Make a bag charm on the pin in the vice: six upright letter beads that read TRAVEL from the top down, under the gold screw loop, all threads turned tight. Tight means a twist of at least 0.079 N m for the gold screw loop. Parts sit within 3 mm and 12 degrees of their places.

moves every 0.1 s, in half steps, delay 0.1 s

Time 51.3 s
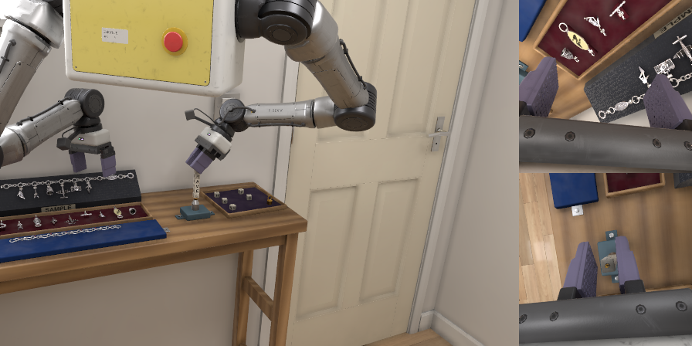C519 R465609570443576470453500588024e565555553 L402614560512599500413510547094e362583488

R506472503500500500503
R515456510503500497500
R529450516503502494500
R559468530505506485500e535452505
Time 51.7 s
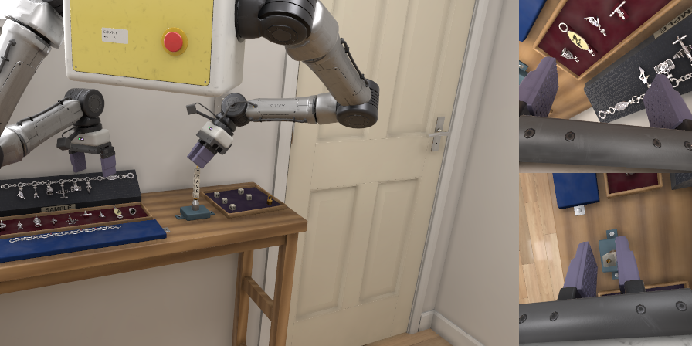C519 R466603570444577470453500588024e567553554 L402614560512599500413510547094e362583488

R584490545509508475500
R599506555511508471500
R602512555512510469500
R602524552512510469500
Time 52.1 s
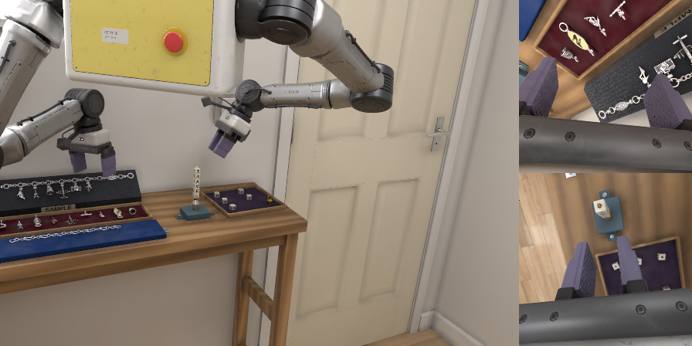C519 R482600579455586478458502591027e574543554 L402614561512599500413511547094e362583488

R599536552512508469500
R593552549512508469500
R585564546511508471500
R579576540511510471500
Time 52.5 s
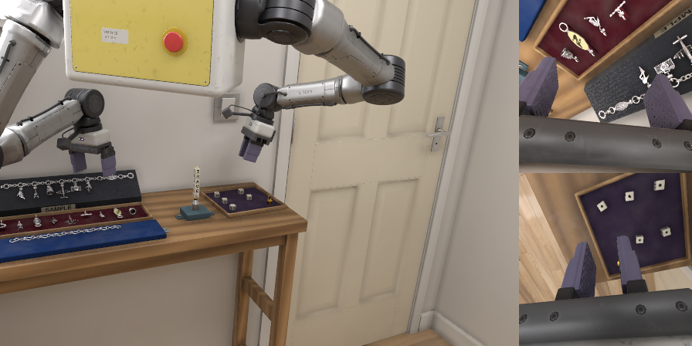C519 R503607590474596488464502593027e579538552 L402614561512599500413510547094e362583488

R571582537512508472500
R556586527511506476500
R536582518509506480500
R517564509506504486500
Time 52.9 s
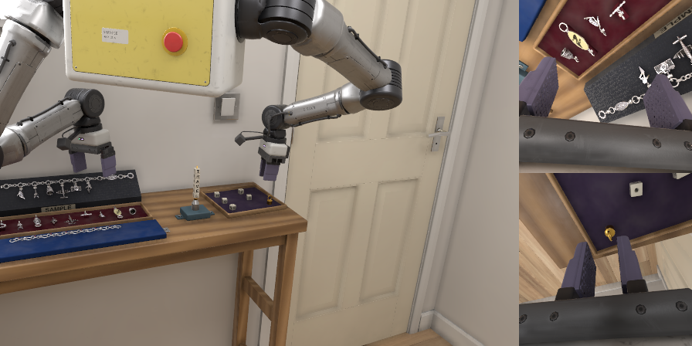C519 R518624598493600497470501595027e577542552 L402614560512599500413510547094e362583488

R504542504504502493500e481514509
R500520500e490504507
R500506500e497502503
R499500499500500500500
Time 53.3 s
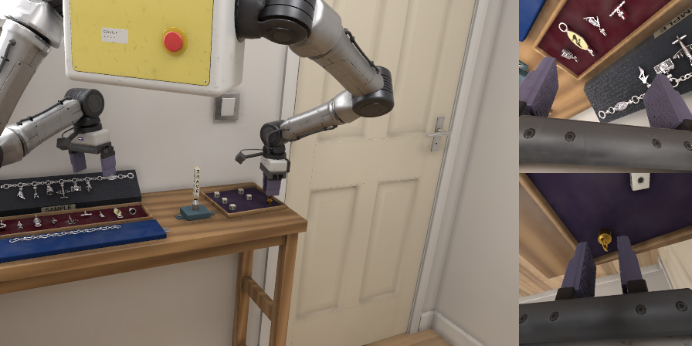C519 R521634600500600500473500596027e573546553 L402614561512599500413510547094e362583488

hold
hold
hold
R500508500
R500516500
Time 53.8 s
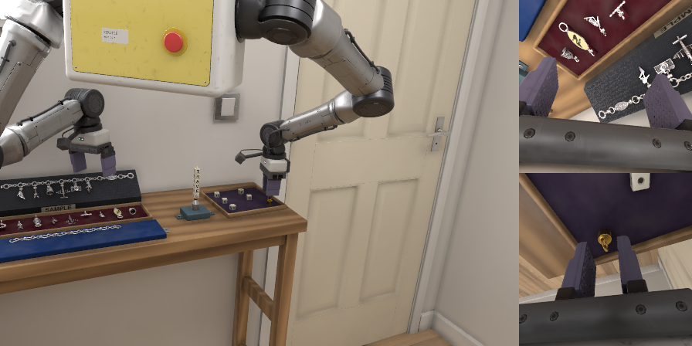C519 R521634600500600500473500596027e573546553 L402614560512599500413510547094e362583488

R499526499
R500532500
R500530500
R500522500
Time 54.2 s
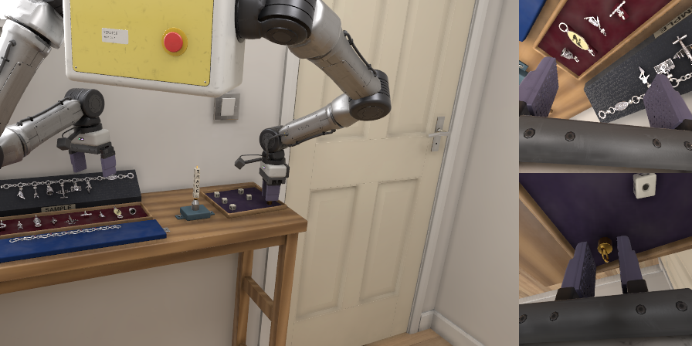C519 R521640600500600500473500596027e571549553 L402614560512599500413510547094e362583488

R500510500
hold
hold
R500500500500500500482
hold
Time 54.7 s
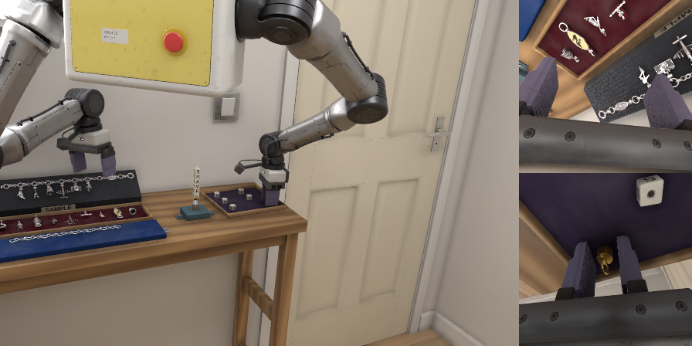C519 R521642599500600500473500596027e570550553 L402614560512599500413510547094e362583488

hold
hold
hold
hold
hold
